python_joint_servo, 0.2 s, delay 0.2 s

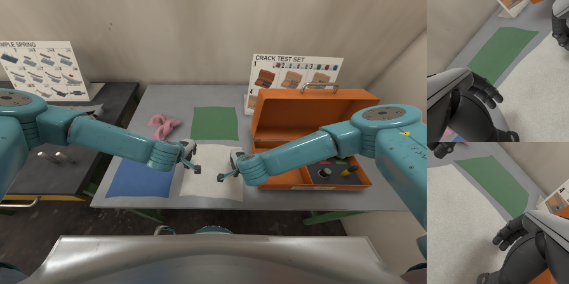R joints 80 27 -119 120 -158 79 -68, 389 -87 851, -2 0 -100, 100 2 -2, 51, tips 15 14 124, 21 80 126, 4 80 126. L joints 88 32 -118 124 28 -71 101, 405 93 892, -2 1 -100, -98 18 2, 52, tips 15 -13 124, 21 -80 126, 4 -80 125. Torso joints 352. Base. Head 0 54. Camera 126 0 1398, 58 0 -81, 0 -100 0
right.servo_j([1.404, 0.476, -2.073, 2.102, -2.749, 1.377, -1.179])
right.gripper.move(0.051)
right.move_thumb(0.015, 0.014, 0.124)
right.move_index(0.021, 0.080, 0.126)
right.move_middle(0.004, 0.080, 0.126)
left.servo_j([1.536, 0.564, -2.055, 2.166, 0.481, -1.247, 1.771])
left.gripper.move(0.052)
left.move_thumb(0.015, -0.013, 0.124)
left.move_index(0.021, -0.080, 0.126)
left.move_middle(0.004, -0.080, 0.125)
torso.move(0.352)
base.move(0.000, 0.000, 0.000)
head.move(0.001, 0.948)

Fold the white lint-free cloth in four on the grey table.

right.servo_j([1.382, 0.470, -2.085, 2.076, -2.776, 1.362, -1.171])
right.gripper.move(0.052)
right.move_index(0.021, 0.079, 0.126)
left.servo_j([1.432, 0.518, -2.093, 2.056, 0.370, -1.199, 1.806])
left.move_thumb(0.016, -0.013, 0.124)
left.move_middle(0.004, -0.080, 0.126)
torso.move(0.353)
